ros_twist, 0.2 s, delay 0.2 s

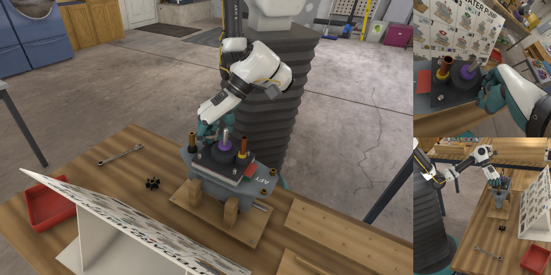R 444 -341 191, 1 -1 -100, 14 -99 1, 3, tips 17 33 107, 18 59 109, 6 43 74, -9 40 66, -22 39 60. Base. Camera 890 -466 562, -77 18 -61, 22 98 1

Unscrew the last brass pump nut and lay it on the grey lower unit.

twist: {linear: {x: 0.001, y: -0.005, z: 0.003}, angular: {x: 0.01, y: 0.00, z: 1.59}}
gripper: {position: 0.000}
thumb: {thumb_x: 0.005, thumb_y: 0.039, thumb_z: -0.019}
index: {index_x: 0.006, index_y: -0.034, index_z: -0.024}
middle: {middle_x: 0.000, middle_y: 0.000, middle_z: -0.005}
ring: {ring_x: 0.000, ring_y: -0.005, ring_z: -0.005}
little: {little_x: 0.001, little_y: -0.004, little_z: -0.007}
cmd_vel: {linear: {x: 0.000, y: 0.000}, angular: {z: 0.00}}
